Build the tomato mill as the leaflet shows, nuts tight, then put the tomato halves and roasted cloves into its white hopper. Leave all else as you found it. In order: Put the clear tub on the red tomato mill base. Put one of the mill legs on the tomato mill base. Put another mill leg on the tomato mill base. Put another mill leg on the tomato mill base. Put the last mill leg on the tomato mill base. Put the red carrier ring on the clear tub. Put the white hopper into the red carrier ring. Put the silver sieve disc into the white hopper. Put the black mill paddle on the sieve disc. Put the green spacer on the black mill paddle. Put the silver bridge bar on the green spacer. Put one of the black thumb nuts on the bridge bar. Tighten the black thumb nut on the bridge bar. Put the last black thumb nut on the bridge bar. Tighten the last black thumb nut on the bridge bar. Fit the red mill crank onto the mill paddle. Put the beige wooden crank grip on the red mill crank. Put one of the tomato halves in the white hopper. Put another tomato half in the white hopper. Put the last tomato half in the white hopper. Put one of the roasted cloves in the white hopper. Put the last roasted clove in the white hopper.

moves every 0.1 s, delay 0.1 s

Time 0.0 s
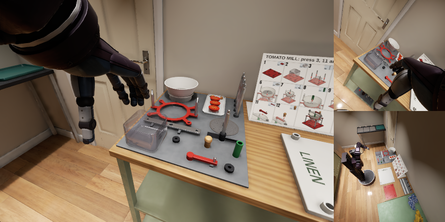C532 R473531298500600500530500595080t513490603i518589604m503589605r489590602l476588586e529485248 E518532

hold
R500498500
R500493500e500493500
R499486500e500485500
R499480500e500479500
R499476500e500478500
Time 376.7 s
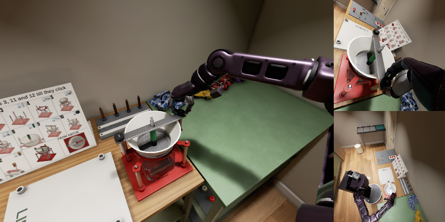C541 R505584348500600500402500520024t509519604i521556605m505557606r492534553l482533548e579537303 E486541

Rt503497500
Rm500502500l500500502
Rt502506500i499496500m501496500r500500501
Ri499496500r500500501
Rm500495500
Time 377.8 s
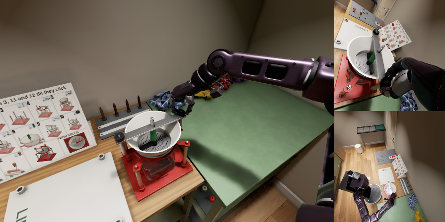C541 R505584348500600500402500520024t512518604i520554605m505554606r492534555l482533550e579537303 E486541

R500500499500524500500i500496500
R500500498500540500500t501507499i500499500m500495499
R499499498500545500500t502515497i499495498m500491497r500500498l500500498
R499499499500543500500t502522494i498491497m499487496e498494499
R500499500501529501500t503521493i498490496m499485494r500500497l501500498
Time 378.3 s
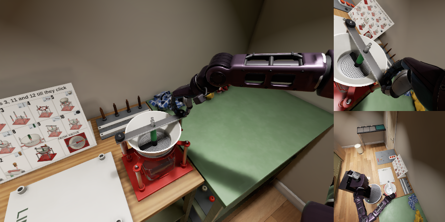C541 R505585348501600500433501574020t510522604i520552605m506557606r492534554l482533548e580530300 E486541

R501499501501513501500t506518495i499493498m499486495l501500498
Rt508521493i498493497m499484493r500500498
Rt509521493r500500498l500500498
Rt507517495i498494498m499487495
Rt503506499i499497500m500495499r499500500l501500500
Rt500499500i501500500m500501500r500500501l500500501
Rt500497500i500502500m500503500
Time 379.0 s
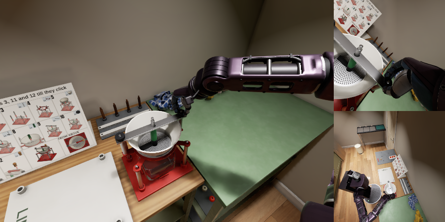C541 R505584348500600501441499581021t508521604i521553605m506557606r492533551l483533546e580531300 E486541

Rt500495500i500504500m500505500
Rt502493500i500508500m500506499r500500502l500500501
Rt503496501i499509500m500504499
Rt503499501i499506500m499501499r500500503l500500501
Rt503506501i499495500m499494500l500500503
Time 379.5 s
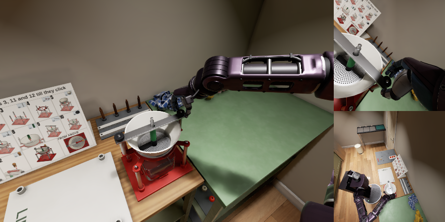C541 R506584348500600500441499581035t511515604i521563605m506563605r492533554l482533548e579531300 E486541

Ri499495500m499495500
Rt501506500i500495500m500495500
Rt501506500i500495500m500495500
Rt500501500m500495500
Ri500495500m500497500
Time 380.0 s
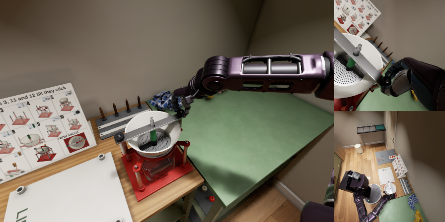C541 R505584348500600500441499581023t512521605i520556606m505557606r492533555l482533550e579531300 E486541

Rt501506498i499498499
Rt502517495i499495498m500494497r500501498l500500498
Rt503525492i498492497m500490496r500500497
Rt503526491i498489497m500489495l501500498
R498499499500502500500r500500498l501501498
